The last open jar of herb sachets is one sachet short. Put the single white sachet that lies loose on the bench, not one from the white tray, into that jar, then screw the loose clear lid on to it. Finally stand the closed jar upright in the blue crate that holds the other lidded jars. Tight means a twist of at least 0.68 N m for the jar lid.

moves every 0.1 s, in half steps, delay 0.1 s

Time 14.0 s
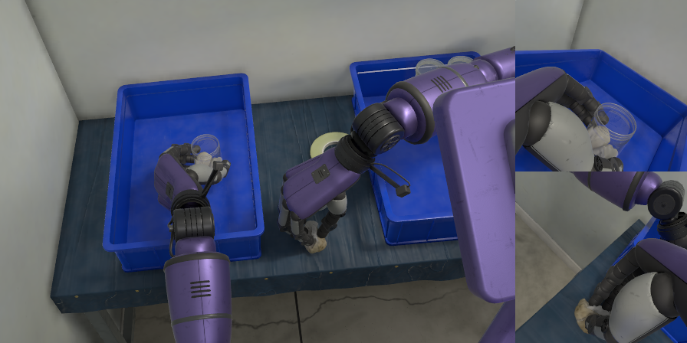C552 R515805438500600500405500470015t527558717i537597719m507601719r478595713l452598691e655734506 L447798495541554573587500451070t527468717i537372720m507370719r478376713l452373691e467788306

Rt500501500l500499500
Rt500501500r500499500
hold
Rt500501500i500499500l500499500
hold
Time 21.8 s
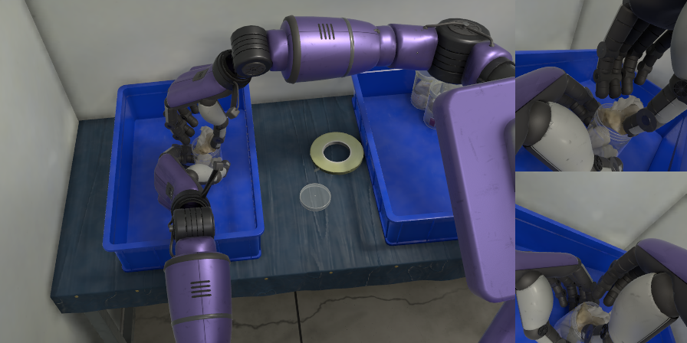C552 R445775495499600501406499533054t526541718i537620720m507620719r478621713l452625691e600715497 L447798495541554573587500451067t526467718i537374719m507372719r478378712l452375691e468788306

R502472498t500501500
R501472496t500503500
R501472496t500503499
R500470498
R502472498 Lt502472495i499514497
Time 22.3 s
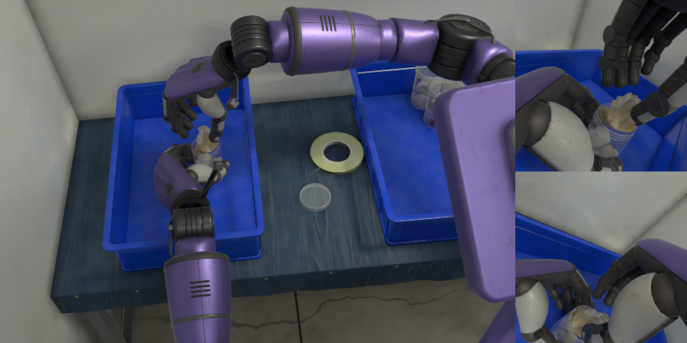C552 R445768495499600501406499533051t526543718i537620720m507620719r478621713l452625691e600712497 L447798495541554573587500451067t526467718i537374719m507372719r478378712l452375691e468788306

R502474498
R502484498
hold
hold
hold
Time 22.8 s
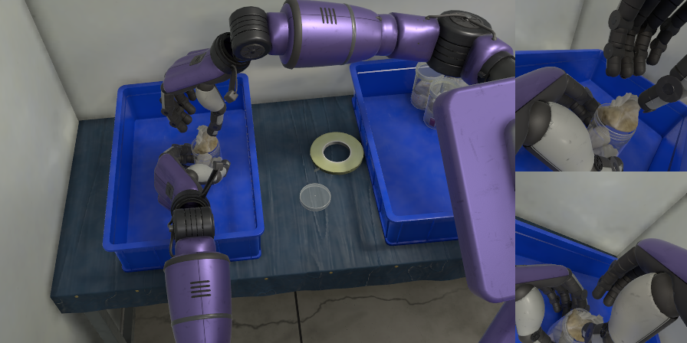C552 R445764495499600501405499533051t527544718i537620720m507620719r478621713l452625691e599710497 L447798495541554573587500451067t527467718i536374719m507372719r478378712l452375691e468788306

Rt516508501i501515501m500505502r500501500
Rt562537490i503546499m500528508r499517503l498504500
Rt586570465i506590481m500581501r496559501l493522499
Rt569595437i508600460m501625469r494589488l485551488
Rt509601424i506569462m501602459r493601461l482572469
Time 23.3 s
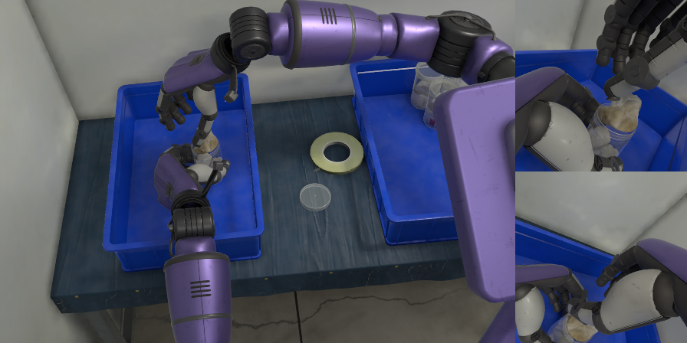C552 R445764495499600500406499533066t607595697i542694711m506681726r475663717l447640691e600711497 L447798495541554573587500451067t527467718i536374719m507372719r478378712l452375691e468788306

Rt478569446i503531476m501550469r495569460l488558467
Rt485528477i501514487m501518484r499520486l495528480
Rt495503499i496495506m500501499r500501499l498512488
Rt501479514i486447537m498441531r502467522l499499501
Rt485456522i484388549m499353518r506392524l506446525
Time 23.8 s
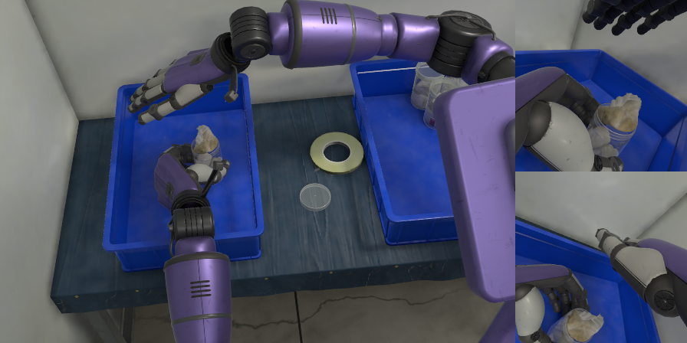C552 R445764495499600501405499533046t604677634i543740682m508758689r470740684l431710655e599711497 L447798495541554573587500451067t527467718i536374719m507372719r478378712l452375691e468788306

Rt466434516i490367529m503334456r511340470l522377507
Rt445425495i498398503m505389418r510373413l528372451
Rt456445488i502449493m504463440r506446415l516424424
Rt475471490i501484496l509484450
Rt489491497i501492498m500499496r500500490l504500484
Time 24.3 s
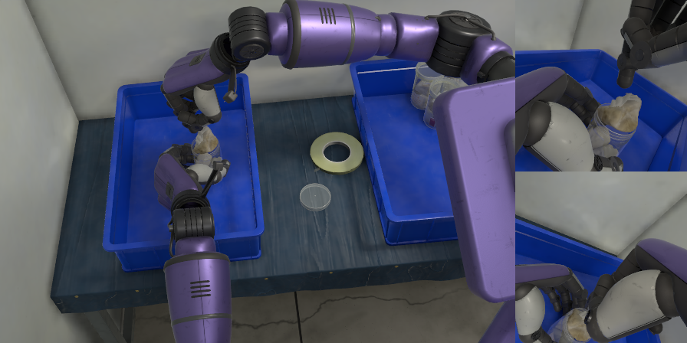C552 R445764495499600501406499533000t546583644i530591720m511576640r482570621l459567613e599710497 L447798495541554573587500451067t527467718i536374719m507372719r478378712l452375691e468788306

Rt496497498i500496499m500500491l502500495
R508506500t497497498i500496499
R516516503
R520532504t498499499e502522498
R520540504t498500500e502526498
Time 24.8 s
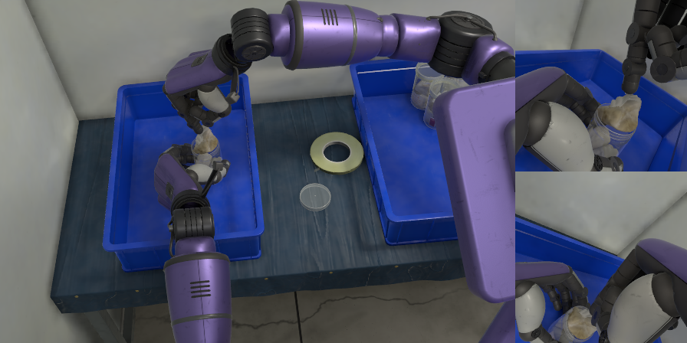C552 R447767496499600501406499533000t538577640i530582717m511576631r482570616l461567604e602712498 L447798495541554573587500451067t527467718i536374719m507372719r478378712l452375691e468788306

R518538503e498524498 Lt500472495r501502500
R514532503
R506530499i500502501
R502532498i500503501
R502534498
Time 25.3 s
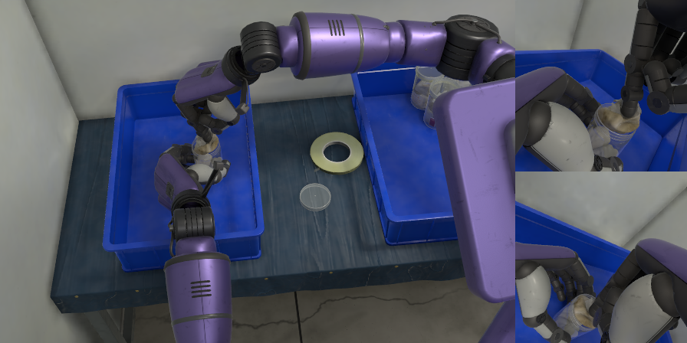C552 R449776497499600501405499533000t537577640i530583718m511576630r482570616l461567604e605717499 L447798495541554573587500451067t527467718i536374719m507372719r479378712l452375691e467788306

R504534499i499502501
R504536499
R504542499i499503501
R504546501
R506546501
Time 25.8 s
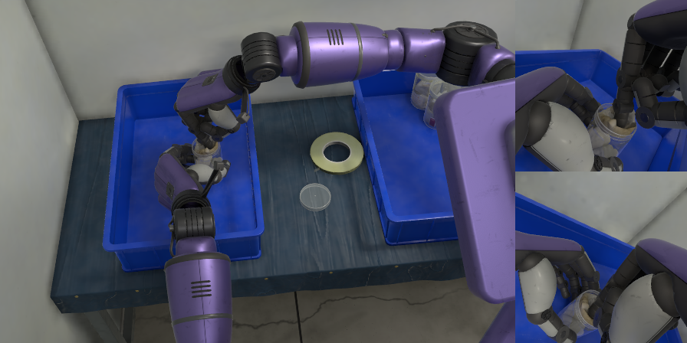C552 R449783497498600500405498532000t537577640i530582717m511576630r482570616l461567604e605721498 L447798495541554573587501451067t527467718i536374719m507372719r479378712l452375691e468788306

R506532501i499502501
hold
R504486499
R504478501i499500500
R504464503i500499500e479482494
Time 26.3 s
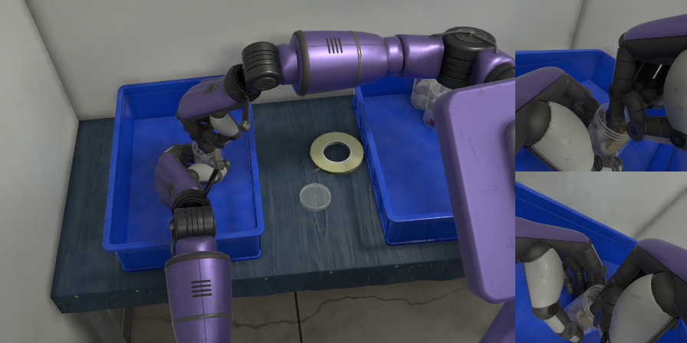C552 R450787496499600500405499533000t537577640i530586719m511576630r482570616l461567604e606722498 L447798496541554573587500451067t527467718i536374719m507372719r479378712l452375691e468788306

R504452501
R502440500
R502438500i500498499
R502438500
R500436498
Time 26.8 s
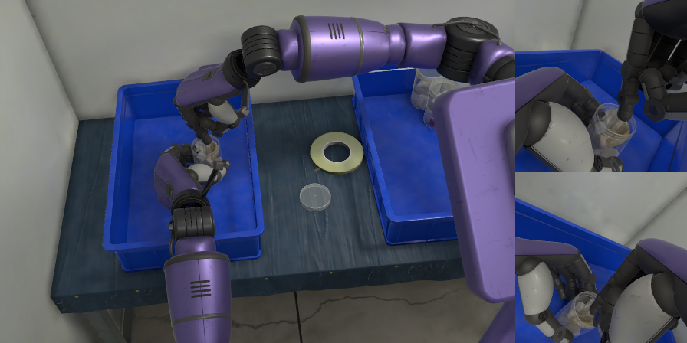C552 R450774497499600501406499533000t537577640i530584718m511576630r482570616l461567604e605715499 L447798495541554573587500451067t527467718i536374719m507372719r479378712l452375691e467788306

R501446496i500499500
R501460496
R500478498i500500501
hold
hold
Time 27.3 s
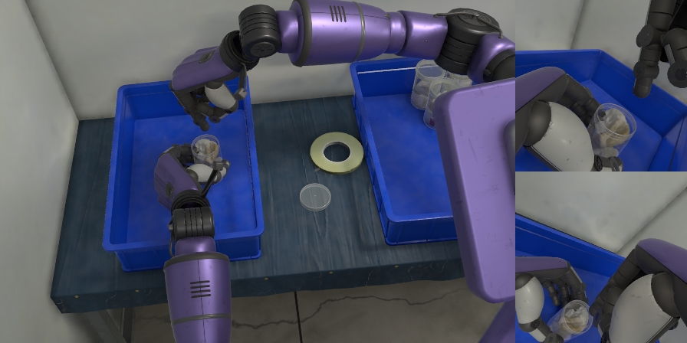C552 R450764497499600501406499533000t537577640i530583718m511576630r482570616l461567604e604711499 L447798495541554573587500451067t527467718i536374719m507372719r479378712l452375691e467788306

R503498496
Rt500500502i499504501
Rt499498527i498526506m499501516r500499506l500500501
Rt495473564i500553508m498517551r499501538l501496521
Rt491425572i505579502m496565580r497542584l498514564
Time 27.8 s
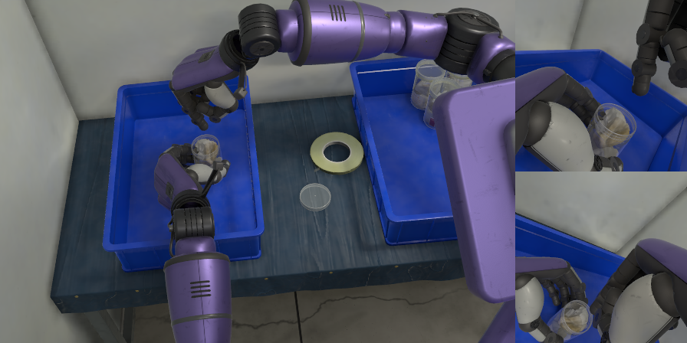C552 R450764497499600501406499533000t536577659i528601722m510576642r482569620l461567606e604711499 L447798495541554573587500451067t527467718i536374719m507372719r479378712l452375691e467788306

Rt492416545i505566495m498590567r496589587l491568582
Rt496439510i504539493m499576531r497607550l489606552
Rt499472496i504517496m500536505r499562511l494584512
Rt499489497m500521499r500526497l499541491
Rr500511498l500518491
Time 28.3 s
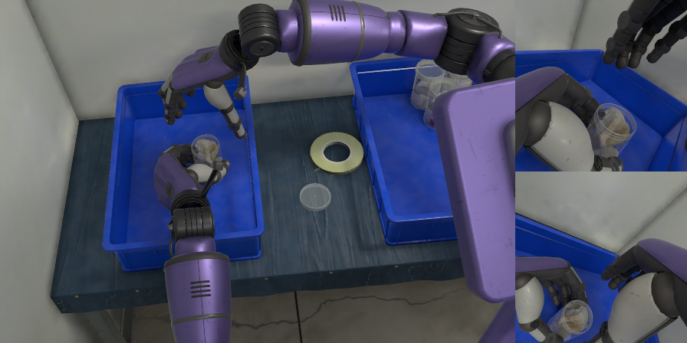C552 R450764497499600500405499533166t527485717i536681719m507672719r478674714l452667687e604711499 L447798495541554573587500451067t527467718i536374719m507372719r479378712l452375691e467788306

R505498497t499507501i500491501m500492500r500498499l499495502
R518498493t500513501i500484501m500488500r500489500l499488505e496502497
R535498486500498500500t500512501i500486500m500488500
R559496479500494500500t500511500i500489500m500488500r500488500l500493502
R577500470500490500500t500512500i500488500m500488500r500488500l499496500
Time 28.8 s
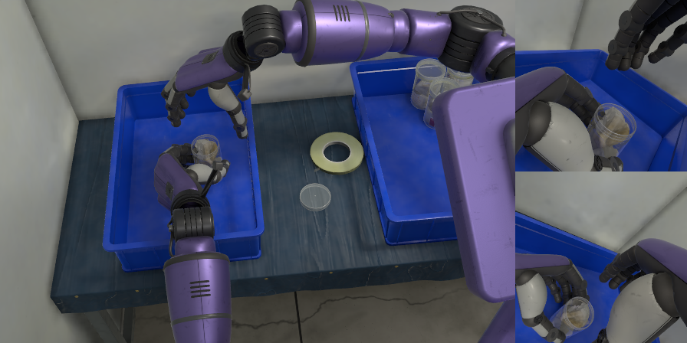C552 R454764495499600501405498532145t527495718i536666719m507668719r478668713l453656691e611711501 L447798495541554573587500451067t527467718i536374719m507372719r479378712l452375691e467788306

R590500466498488498500t500511500i500487500m500488500r500488500
R599498464497488495500t500511500i500488500m500488500r500488500e564510518
R600498464497488495500t500511500i500495500m500495500r500490500e564504516
R600500464495488493500t500509500i500495500m500495500r500495500e561508512
R599500464495488493500t500503500m500497500r500497500e559508509
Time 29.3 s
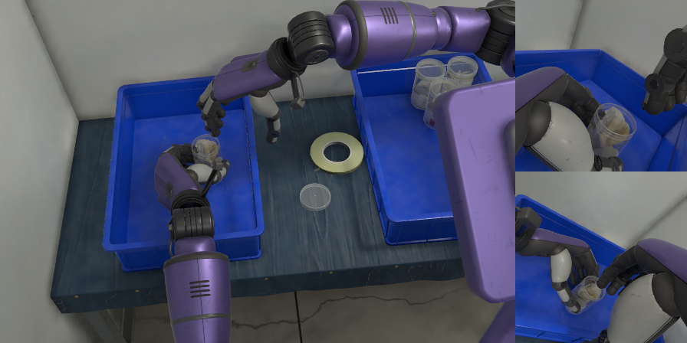C552 R479764486496600503403495522110t526514718i536650719m507650719r478649713l453647694e635713508 L447798495541554573587500451067t527467718i536374719m507372719r479378712l452375691e467788306

R599500464495488493500t500499500i500499500m500499500l499511497e560504507
R599506462495488493500t500503500i500498500m500499500e560504505
R594514465495490493500t500502500i500499500m500499500l499505498
R583540471496490491500t500503500i500498500l499496500
R568566476496492491500t499500500i501500500l499499499
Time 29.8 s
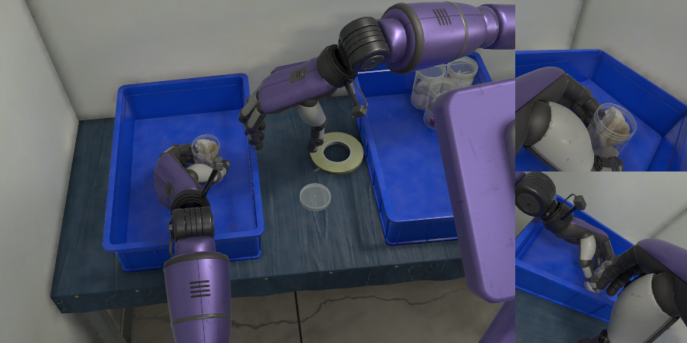C552 R504766477496600502401495513104t526517718i536646719m507647719r478647713l452654691e658715510 L447798495541554573587500451067t527467718i536374719m507372719r479378712l452375691e467788306

R550588481495494493500t499500500l500499499
R539596485497496495500t500499500i500501500l500499500
R531592488497496495500t501500500e513534494
R528580491
R520558492498498498500
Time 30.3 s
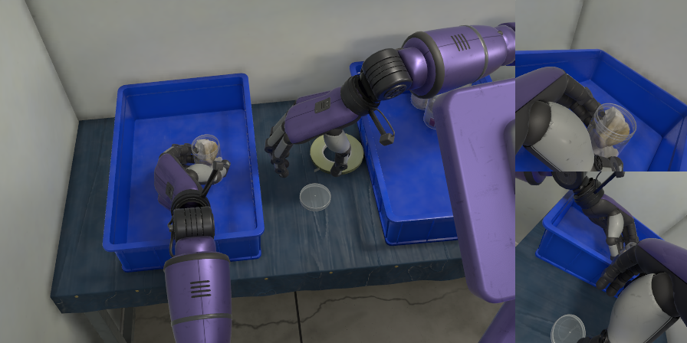C552 R516789473499600501400499508104t526517718i537647719m507647719r478647713l452651691e668723508 L447798495541554573587500451067t527467718i536374719m507372719r479378712l452375691e467788306

R516536493500498500500
R509516496
hold
hold
R500500500
